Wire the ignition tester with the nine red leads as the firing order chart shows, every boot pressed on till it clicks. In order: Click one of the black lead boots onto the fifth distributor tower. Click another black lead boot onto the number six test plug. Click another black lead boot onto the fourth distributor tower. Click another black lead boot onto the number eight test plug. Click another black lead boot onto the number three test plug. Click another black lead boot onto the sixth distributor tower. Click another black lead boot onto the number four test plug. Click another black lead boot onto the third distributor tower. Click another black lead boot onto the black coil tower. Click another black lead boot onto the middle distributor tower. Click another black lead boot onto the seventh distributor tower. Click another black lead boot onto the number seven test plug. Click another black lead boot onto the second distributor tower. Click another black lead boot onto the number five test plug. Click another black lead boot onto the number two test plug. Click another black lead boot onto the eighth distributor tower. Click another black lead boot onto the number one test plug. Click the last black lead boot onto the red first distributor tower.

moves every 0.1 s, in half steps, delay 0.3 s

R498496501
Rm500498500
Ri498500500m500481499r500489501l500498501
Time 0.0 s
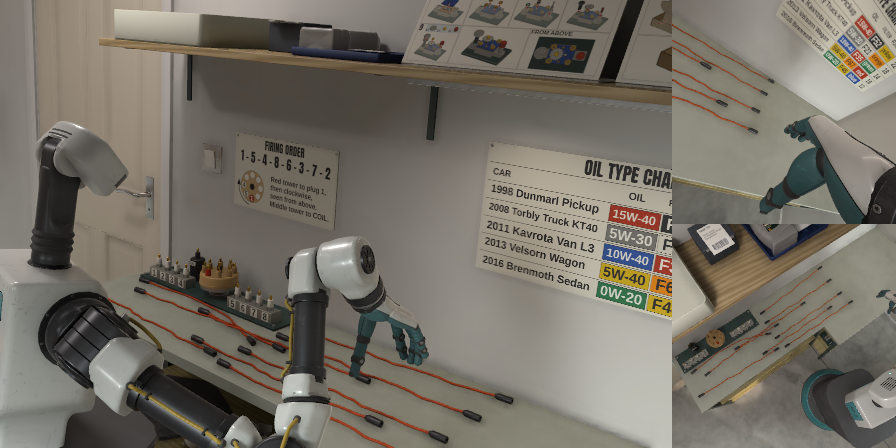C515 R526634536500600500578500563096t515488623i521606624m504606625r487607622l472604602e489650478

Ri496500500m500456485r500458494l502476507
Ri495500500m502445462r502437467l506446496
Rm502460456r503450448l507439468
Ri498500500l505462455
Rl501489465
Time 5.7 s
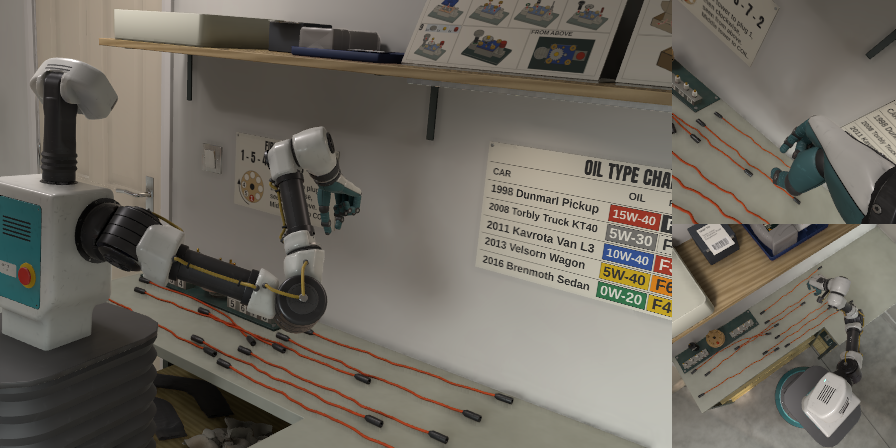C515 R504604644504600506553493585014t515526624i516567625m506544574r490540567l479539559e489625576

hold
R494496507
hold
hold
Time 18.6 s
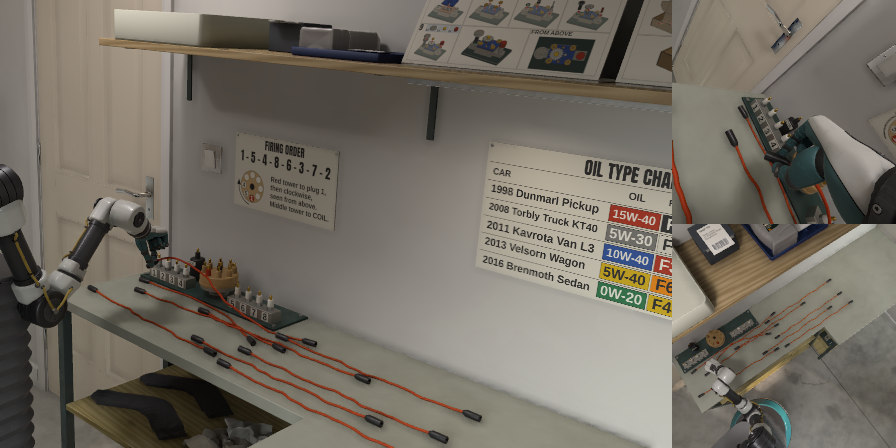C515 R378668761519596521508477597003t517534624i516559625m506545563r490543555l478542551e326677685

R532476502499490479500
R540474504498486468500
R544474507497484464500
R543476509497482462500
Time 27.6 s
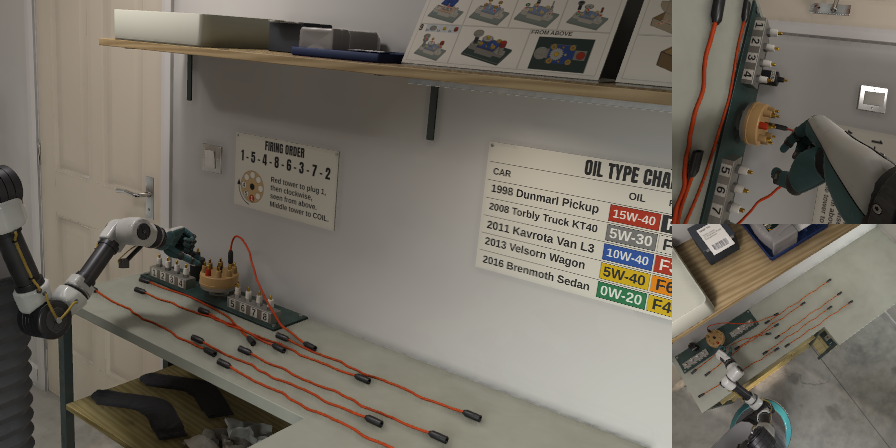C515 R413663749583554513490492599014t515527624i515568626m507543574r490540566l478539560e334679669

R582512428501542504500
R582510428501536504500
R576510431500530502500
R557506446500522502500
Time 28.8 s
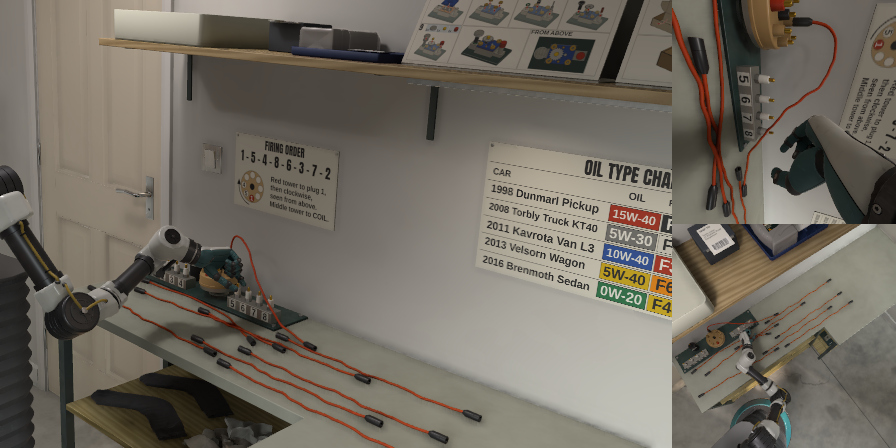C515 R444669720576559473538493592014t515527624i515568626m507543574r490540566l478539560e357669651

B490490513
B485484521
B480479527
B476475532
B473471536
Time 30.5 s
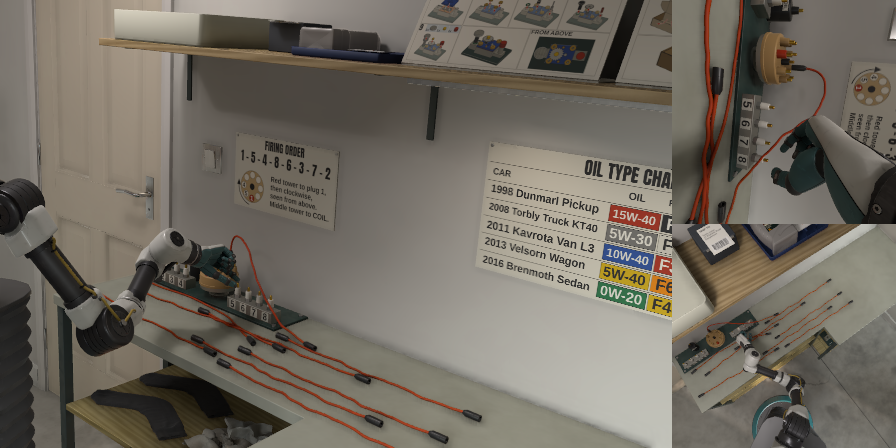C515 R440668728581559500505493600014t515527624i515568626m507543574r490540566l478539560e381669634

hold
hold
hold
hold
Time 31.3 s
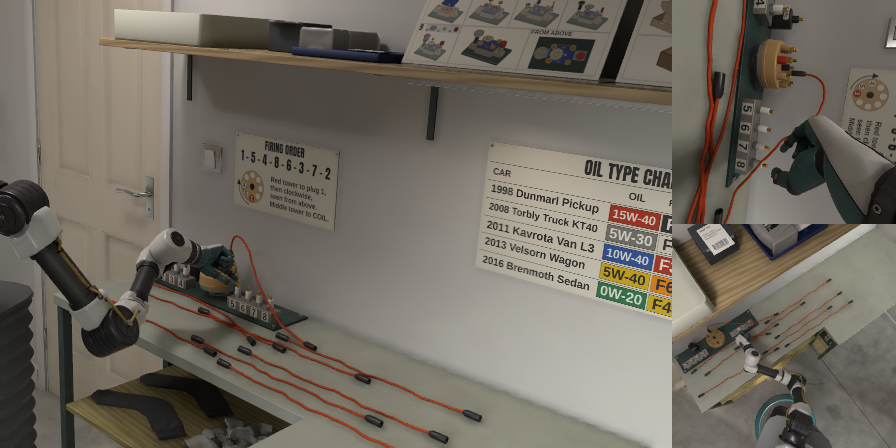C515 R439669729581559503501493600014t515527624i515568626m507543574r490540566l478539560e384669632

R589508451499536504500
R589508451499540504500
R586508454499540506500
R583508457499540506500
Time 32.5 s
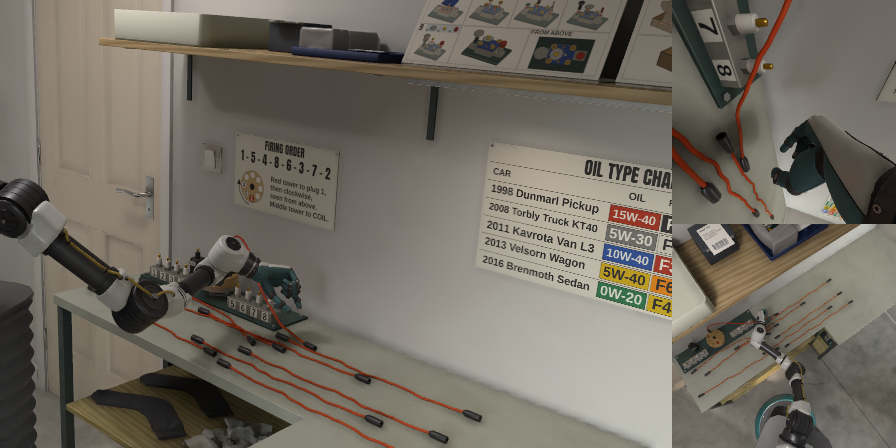C515 R484676704560565453563498578014t515527624i515568626m507543574r490540566l478539560e399655640

R498522500
R496506499
hold
hold
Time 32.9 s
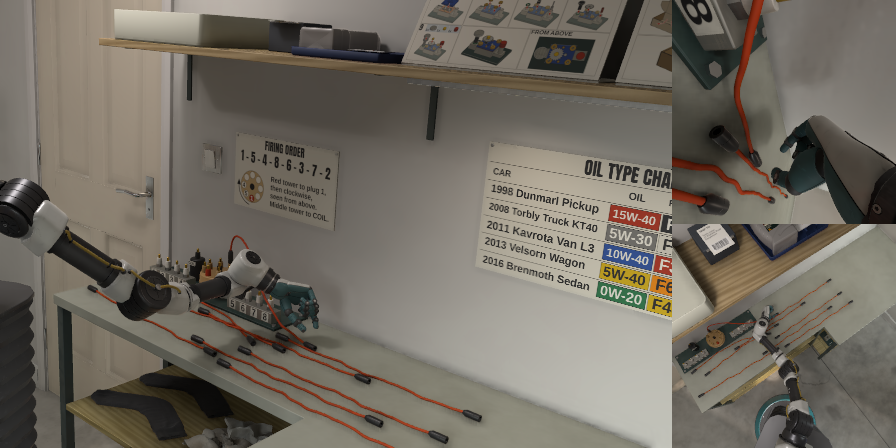C515 R493687698551566445574500567014t515527624i515568626m507543574r490540566l478539560e398653649

hold
R498512491500502500500
R500528485
R501536490498502500500
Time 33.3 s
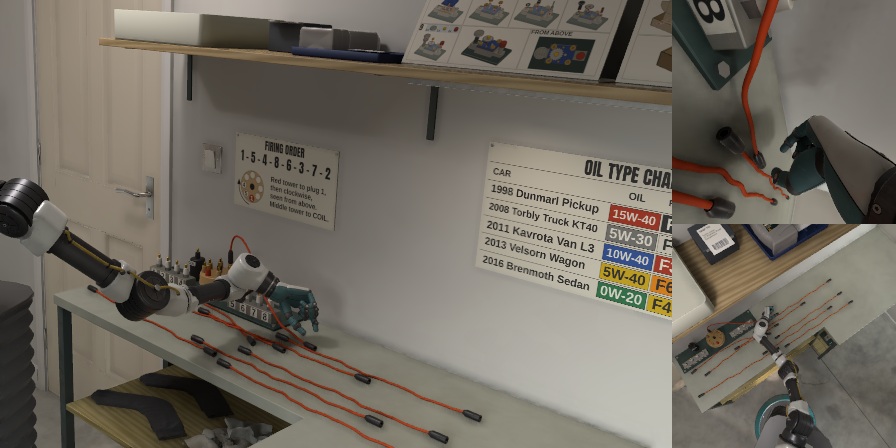C515 R493688698551566445573500568014t515527624i515568626m507543574r490540566l478539560e397653649

R504532499
R510518509
R515504514
R518494517
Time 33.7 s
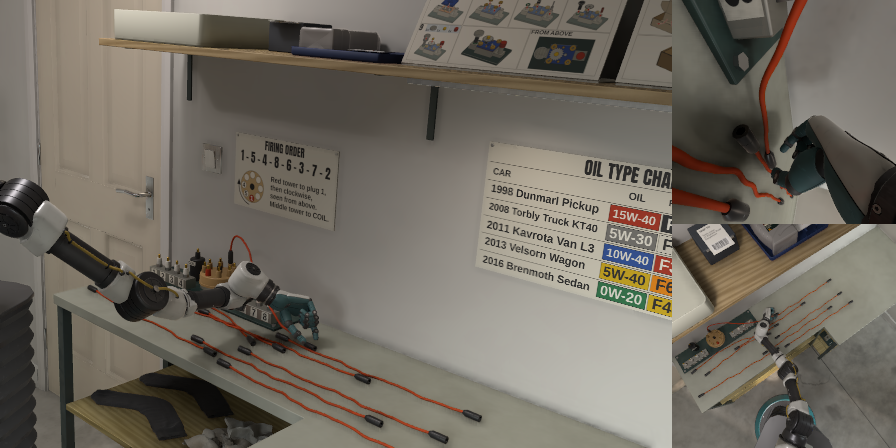C515 R494694697550565444574500567014t515527624i515568626m507543574r490540566l478539560e396654650

R519494515
R517494513
R510492511
R499484504
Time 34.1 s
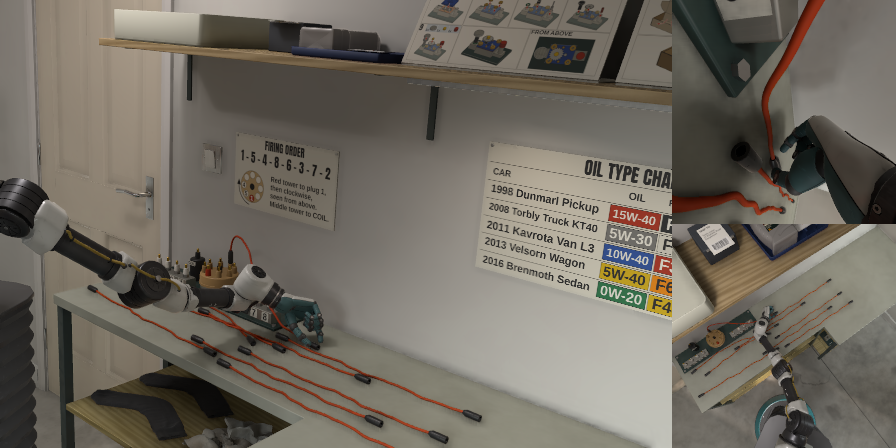C515 R497696700550565443574501567014t515526624i515568626m507543574r490540566l478539560e396649658

R491472494
R489464487
R489464487
R490474491
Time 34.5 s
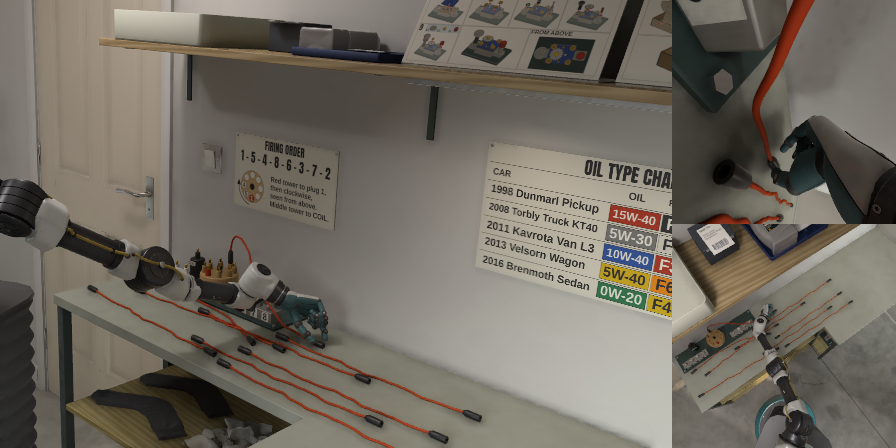C515 R499695702550565444574500567014t515526624i515568626m507543574r490540566l478539560e396642666

R493488496500502500500
hold
hold
hold
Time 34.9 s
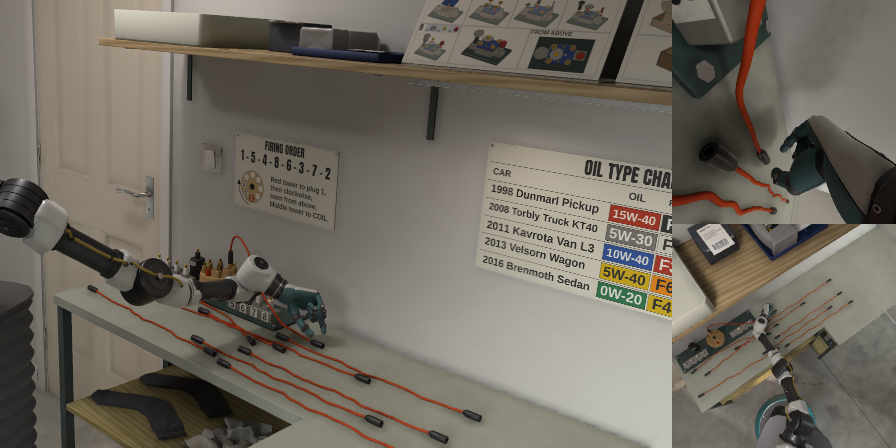C515 R498690701551565444574500567014t515526624i515568626m507543574r490540566l478539560e397648658

hold
hold
R495494495
hold
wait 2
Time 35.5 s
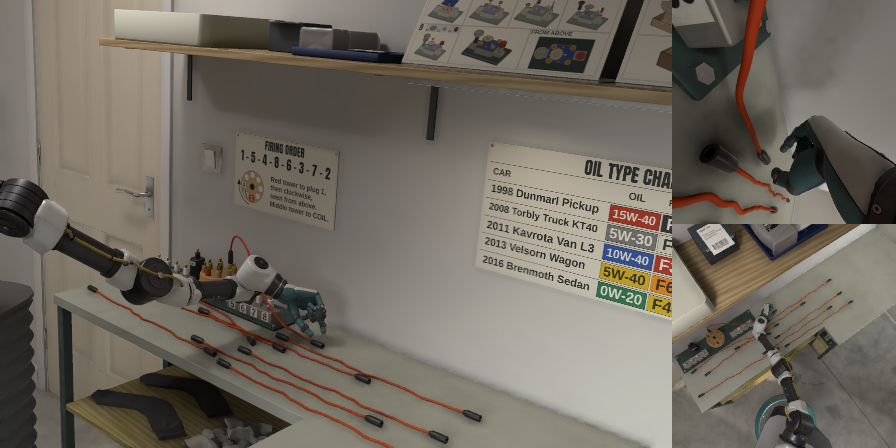C515 R498690701550565443575500566014t515526624i515568626m507543574r490540566l478539560e397647659

R497500497500494500500
R496508499500488500500
R495514497502480500500
R495518497502478499500
R495520495502484499500
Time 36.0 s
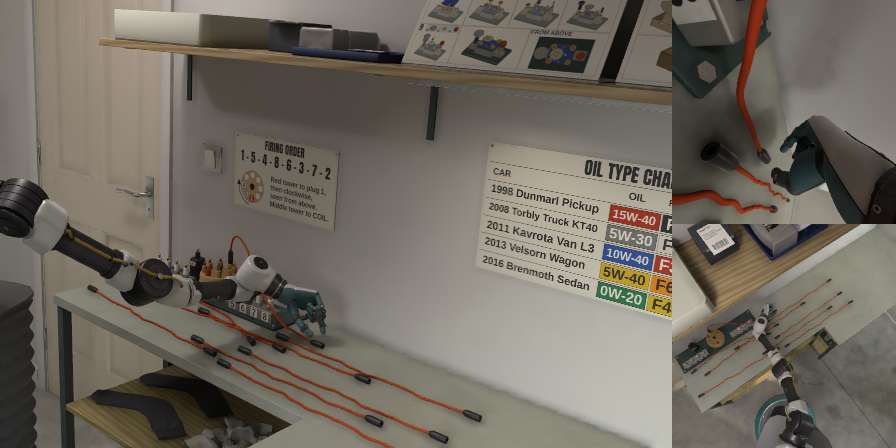C515 R498690701551565444574500567014t515526624i515568626m507543574r490540566l478539560e397648658

R497520497500492500500
R496514499
R496510499
hold
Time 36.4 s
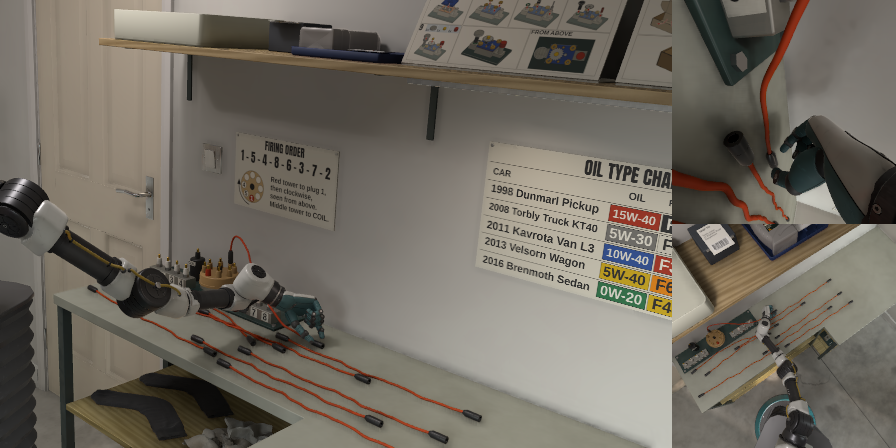C515 R498694701558566451565499576014t515526624i515568626m507543574r490540566l478539560e397652651

hold
R497496497
Rt500504500i500495500
hold
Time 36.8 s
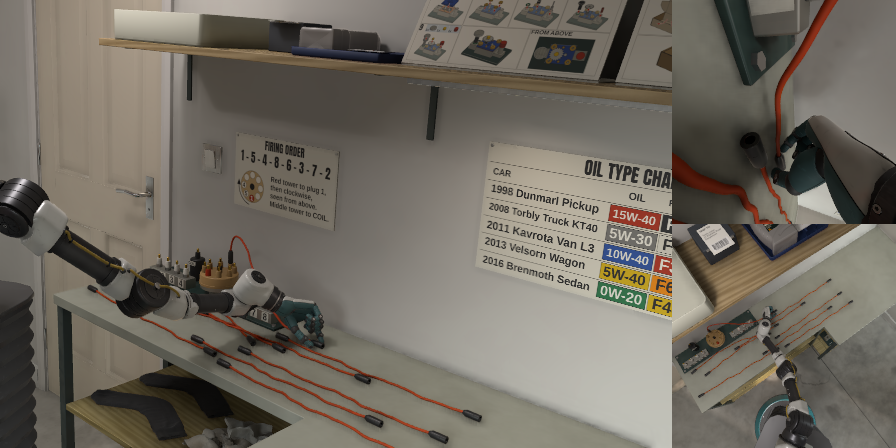C515 R498697701558566452564500577014t515526624i515568626m507543574r490540566l478539560e397652652

Ri500494500
Rt500503501i500494500
Rt500503501i501493500
Rt500504500i501492499
Rt500506499i501492499
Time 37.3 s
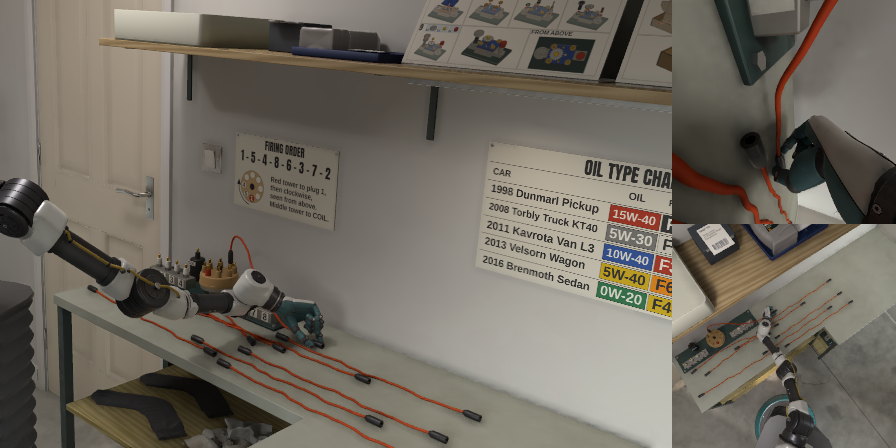C515 R498697701558566452564500577009t515530624i515564626m507543574r490540566l478539560e397652652

Rt501506498i501493498
Rt501512496i502487495m500500498r500501498l501500498
Rt502518494i503481493m500500497r500500497
R499494498t502518494i504481493m500500497r500500497l501501497
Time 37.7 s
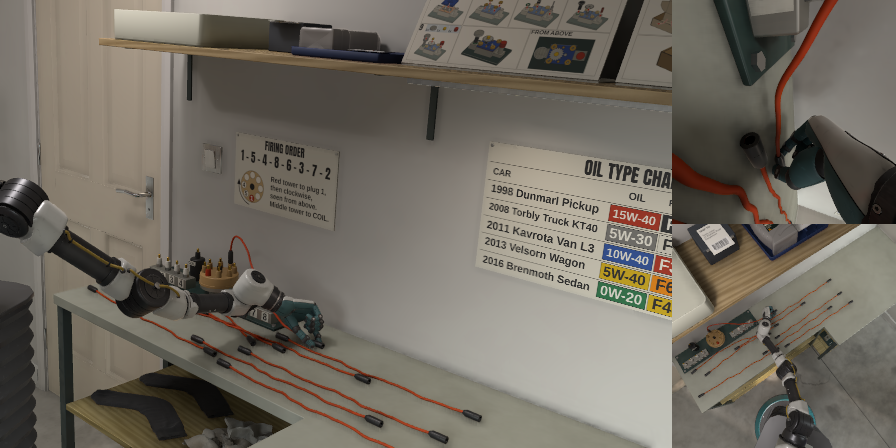C515 R498697701558566452564500577005t515532625i515560626m507543574r490540566l478539560e397652652

R497486497m500500497r500500497
R497480497i503482493m500500497r500500497l501500498
R497478497t502518494m500500497r500500497l500500498
R499478498t502513496i500487495m500500497r500500497l500500498
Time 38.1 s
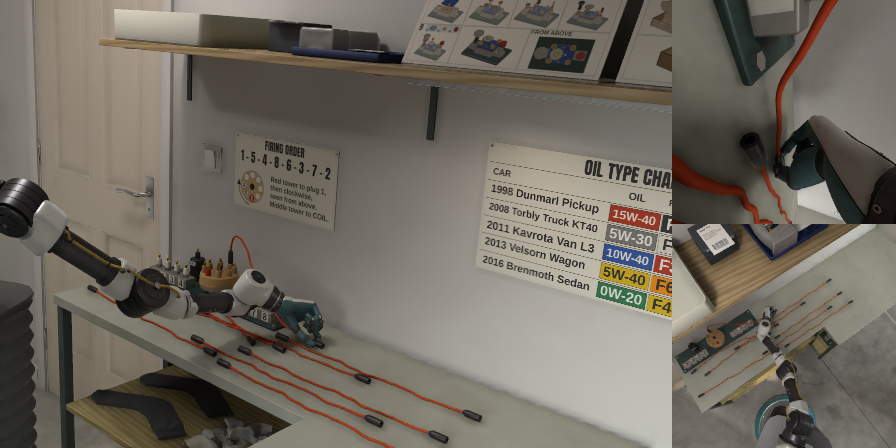C515 R498697701558566452564500577003t515533624i516558626m507543571r490540563l479539557e397652652

Rt501509498i500492497m500500497l500500498
Rm500500497r500501498l500501498
Ri501491497m500500497l500501498
Rm500501498
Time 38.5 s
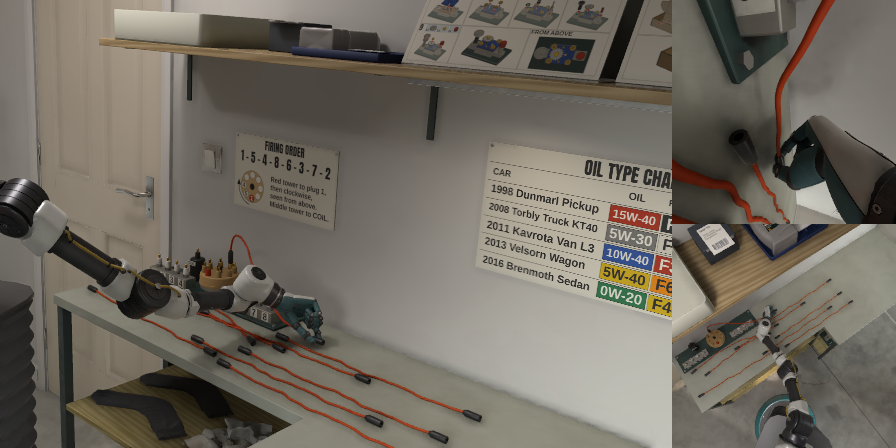C515 R498694701558566452564500577003t515533624i516558626m507543568r490540560l479540554e397652650

Rr499501499l500501499
hold
R498494500
hold
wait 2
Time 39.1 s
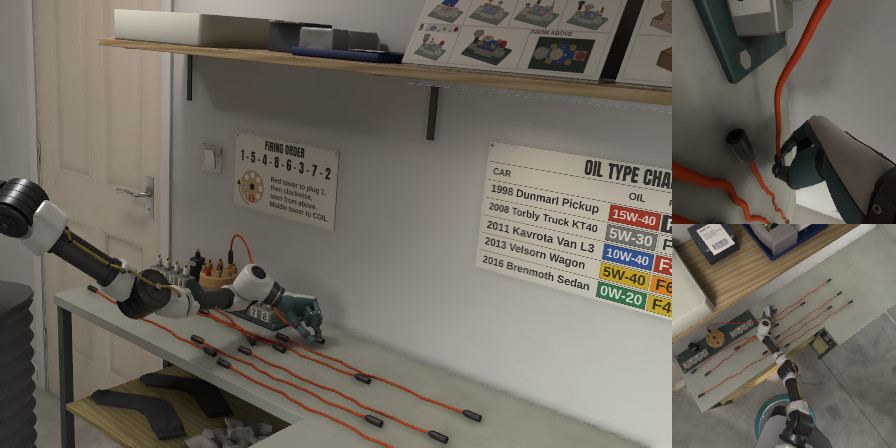C515 R498694701558566452564500577004t515533625i516559626m507544564r490542557l478541552e397652650

R496480499504502501500t501514496i502487496r500501500
R496464499510506502500t502518494i503483494
R492440500517510506500i503482493r500501499
R483428502526514511500t502519493m500501499
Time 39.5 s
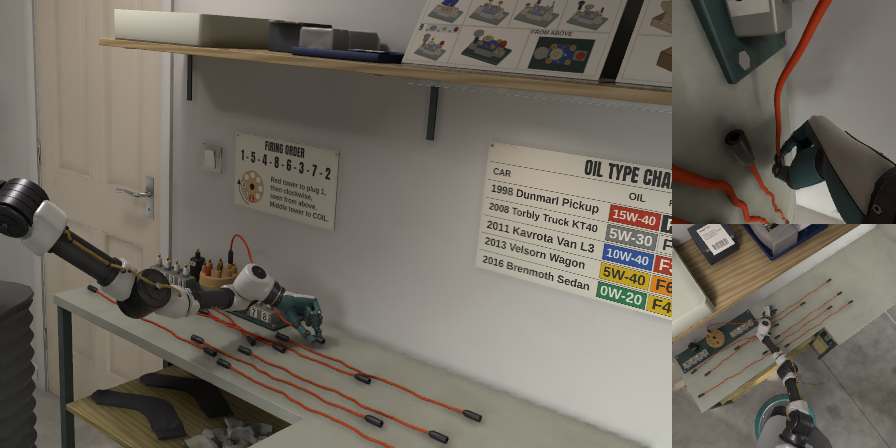C515 R498694701558566452564500577004t515533625i516559626m507544564r490542557l478542552e397652651

R471430509530516512500t502520493i504480492l500500499
R459442514532516512500t501518494i503482493
R452456519534516513500
R450464518534518513500t502520493i502480492
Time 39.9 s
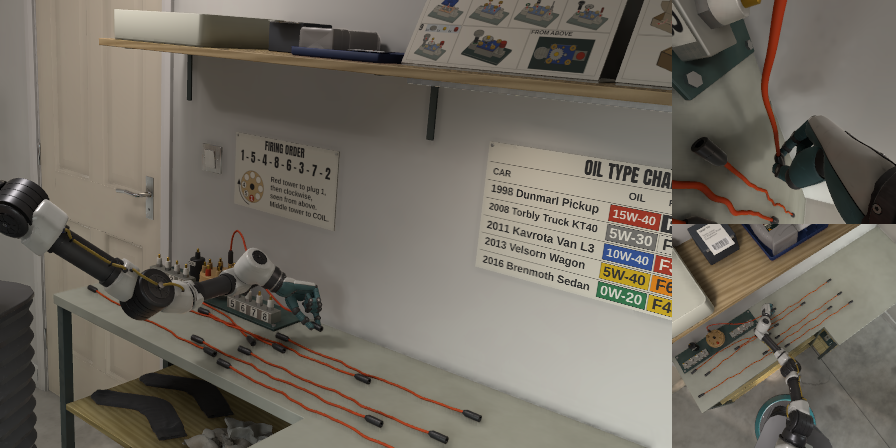C515 R496683702551575457570493571003t515534625i516558626m507545563r490543556l478542552e400651646

R452472519533518515500t502519493i503481493
R452476517533518515500i503482493
R454480517534518513500
R453482515534518513500t502518494
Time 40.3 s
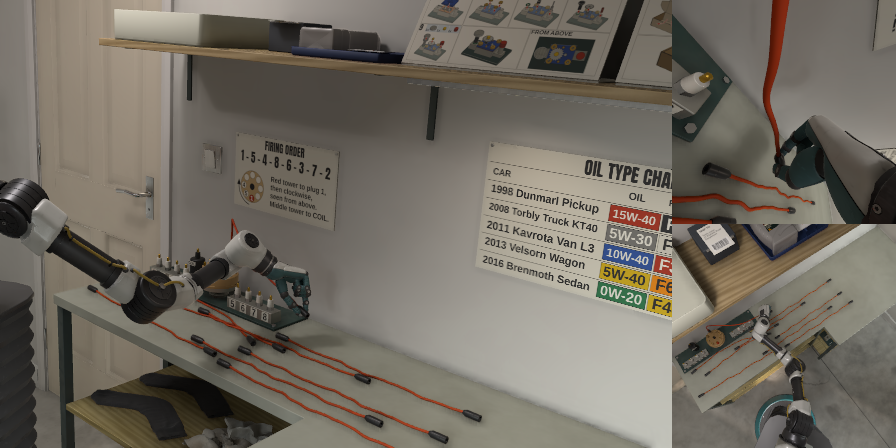C515 R486676706540587471578485560003t515534625i517558626m507545563r490543556l478542551e403650641

R455482515534516513500
R455484515533516515500
R455486515533516515500
R455486515533518515500
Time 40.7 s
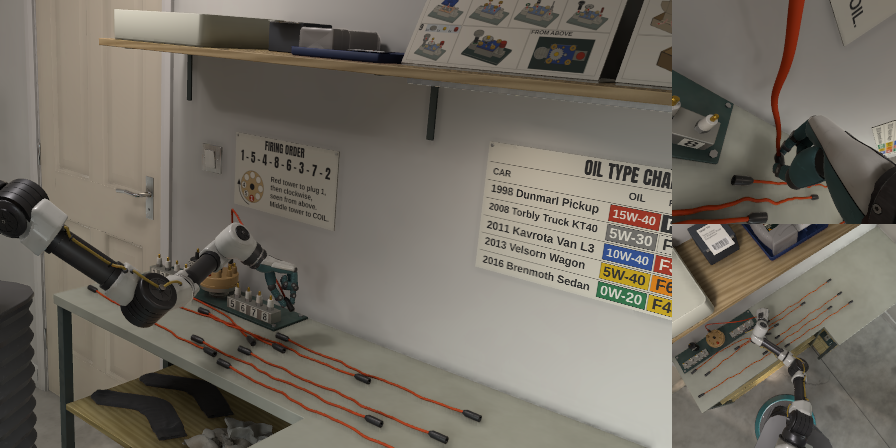C515 R477673710529595488586480546003t515534624i517559626m507545563r490543556l478542551e404650636

R455484515534518513500
R455484515534518513500
R454486517534516513500
R454486517533516515500t503518494
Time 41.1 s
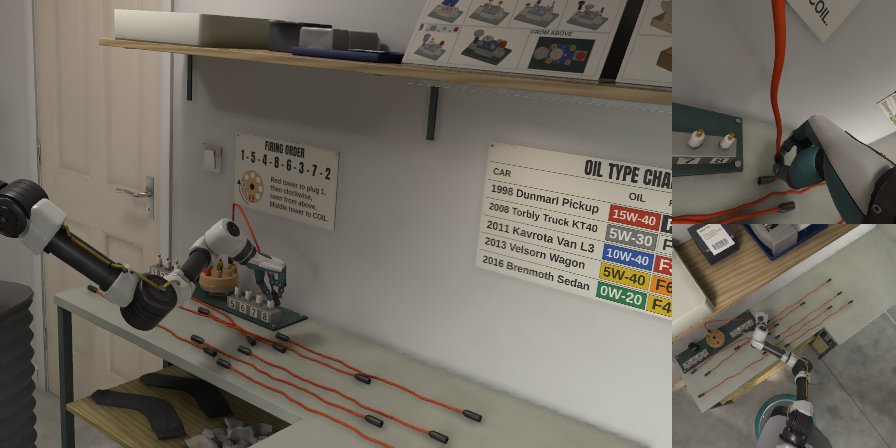C515 R468671715519598508593479531003t515534624i517559626m507545563r490543556l478542551e405649631

R452486519533516515500
R450484518534518513500
R447486522534518513500
R446486525534516513500
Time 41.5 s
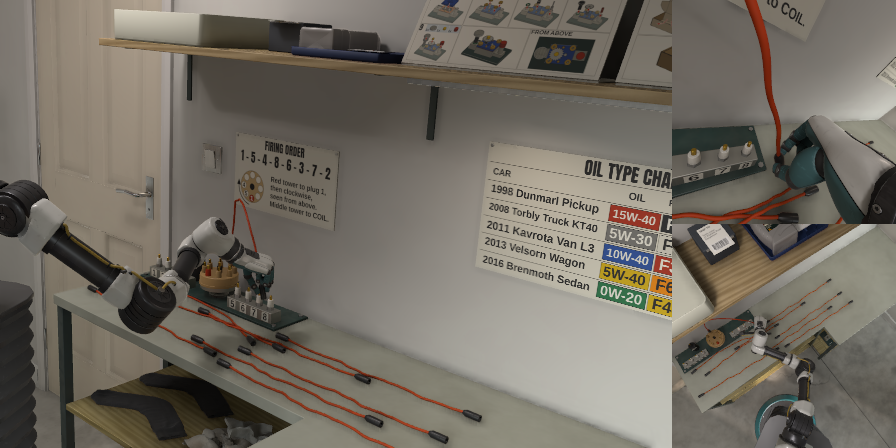C515 R459669719513595528597483515003t515534624i517559626m507545563r490543556l478542551e405649627

R446488532534516513500
R451490539533516515500
R473496557533516515500
R498504574530514512500
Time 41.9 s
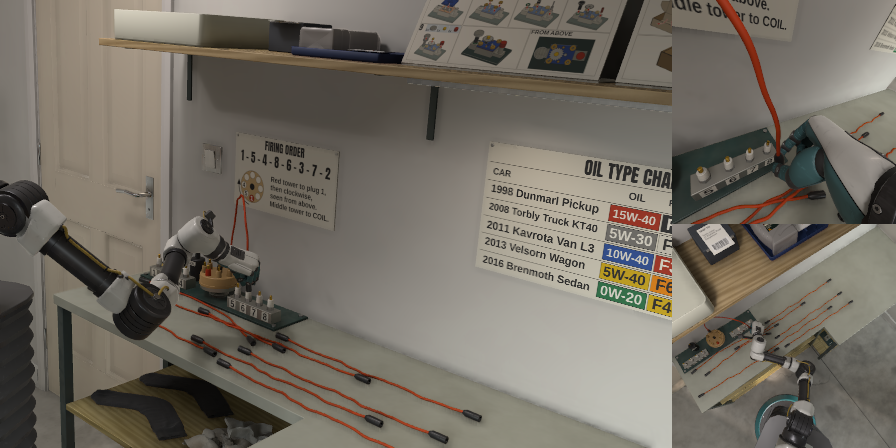C515 R449667724509587548599489500003t516534625i517559626m507545563r490543556l478542551e403653625

R513514580519510507500
R514516576t504520493i502480492
R508512558t504523491i503476490
R505508538t504527489i504473488
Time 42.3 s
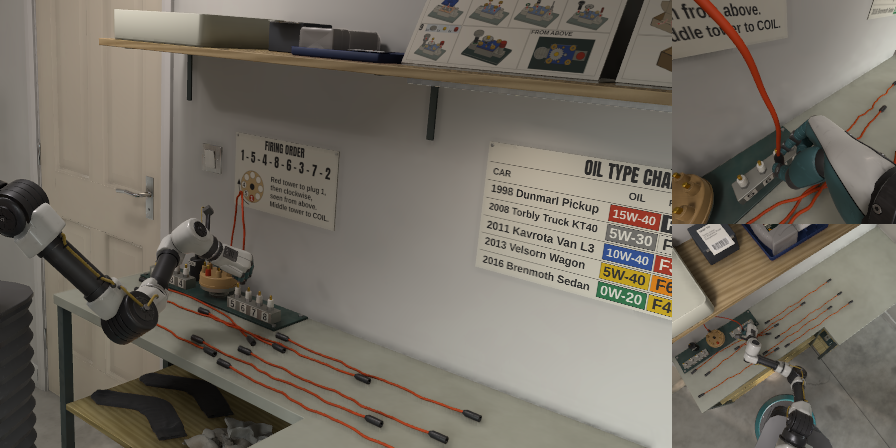C515 R445667737508576565599500489003t516534625i517559626m507545563r490543556l478542551e394661635

R501504521t503530487i505470486
R499500510t501523491i504477490m500500499r500501499
R499498504t500518494i503482493
hold
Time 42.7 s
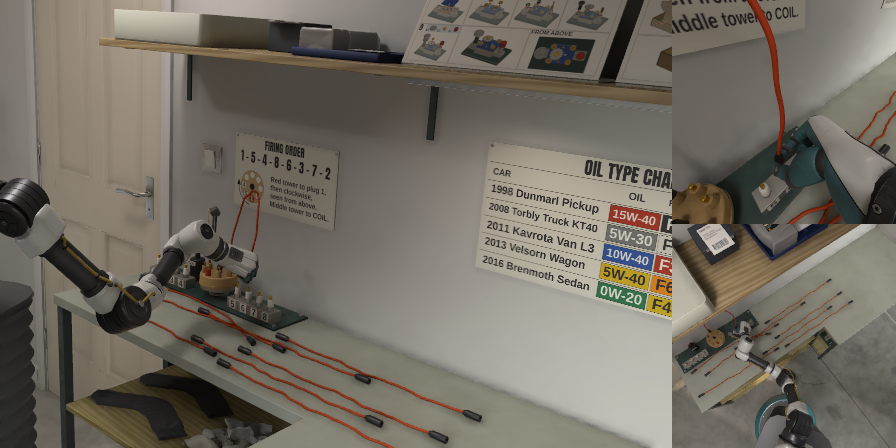C515 R448670748508575566599500488003t518534625i516558626m507545563r490543556l478542551e386662650

hold
hold
hold
hold
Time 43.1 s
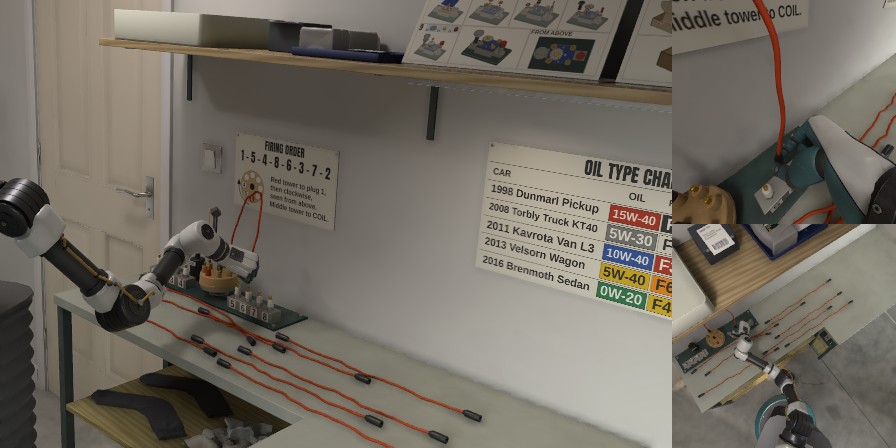C515 R448670749508575566599500488003t517533625i516558626m507545562r490543555l478542551e385662652

hold
hold
hold
hold
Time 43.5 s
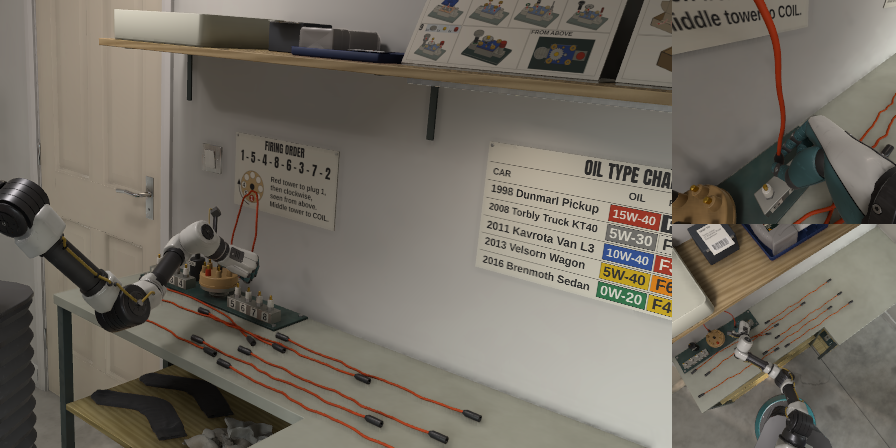C515 R448670749508575566599500488003t517533625i516558626m507545562r490543555l478542551e385662652

hold
R499498498498500493500
R499500496495502488500t499518494m500500501
R498506493490502483500
R498508493490502481500
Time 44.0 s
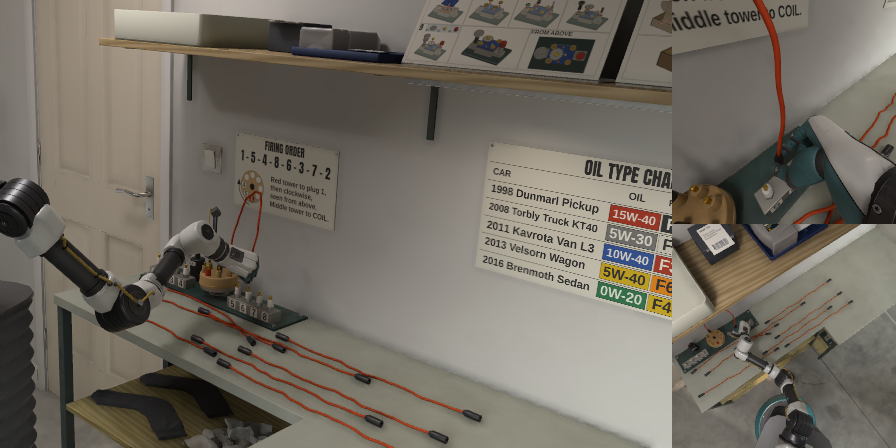C515 R448670749508575566599500488003t517533625i516558626m507545562r490543555l478542551e385662652

R497512495492502483500
R497512497497500489500
R496512499500500494500
R497510497500500494500
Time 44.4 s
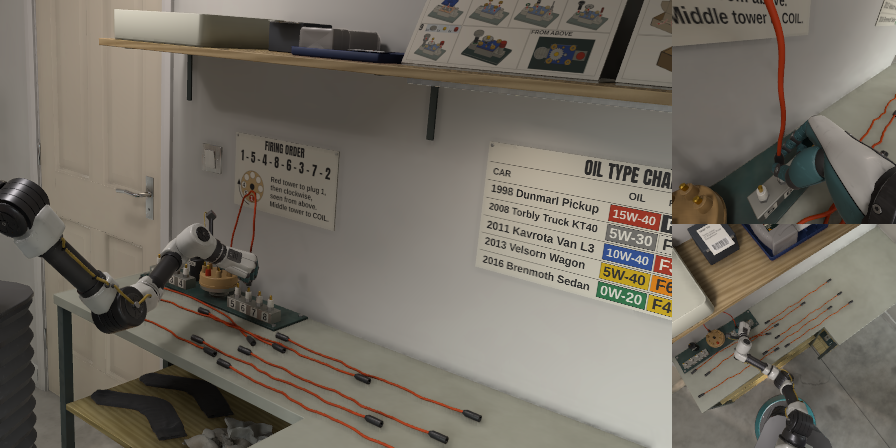C515 R448672748516577561599490487003t516533625i516558626m507545563r490543555l478542551e383664652

Rt499522492i504478491
Rt500526490i505475489
R499502498t500529487i505472486
Rt501532486i506469484
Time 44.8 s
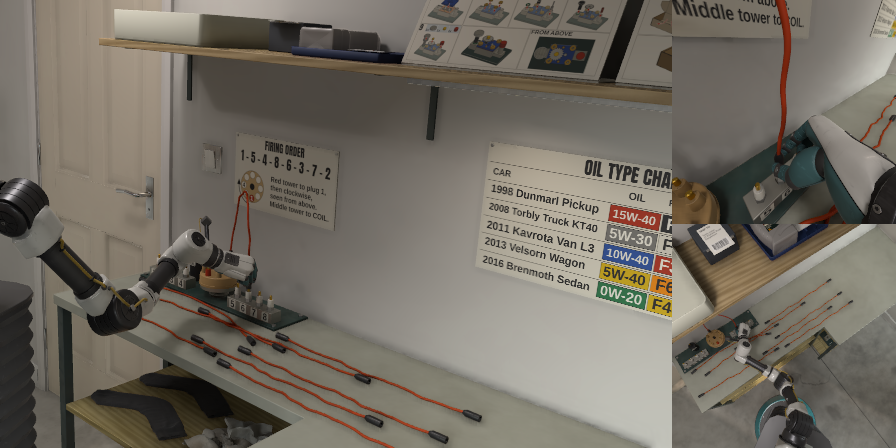C515 R448674748521577560598483487003t517533625i516558626m507545563r490543555l478542551e381665652

Rt501535483i507466481
R499504498499500498500t502536482i507465480
R496510499499500496500
R496516499498500491500t501536482
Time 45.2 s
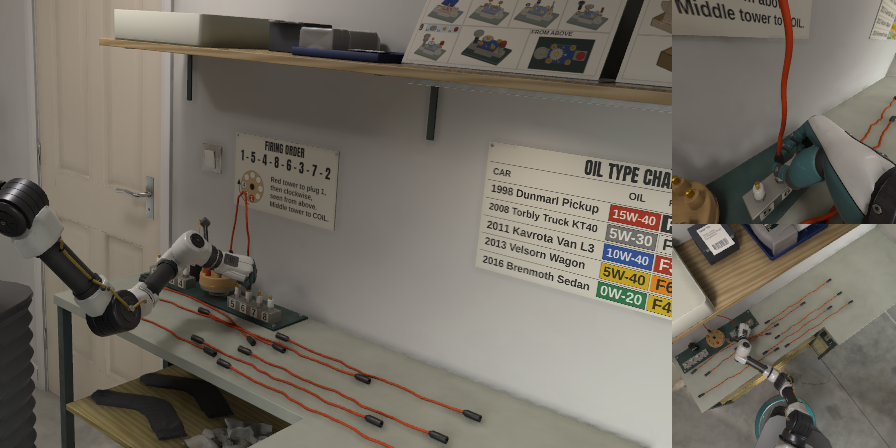C515 R448674748522577560598482487003t517534625i516558626m507545563r490543555l478542551e380666652

R496522499498502491500
R497526497498502493500
R497528497497500495500
R498526500t500534483i508463479
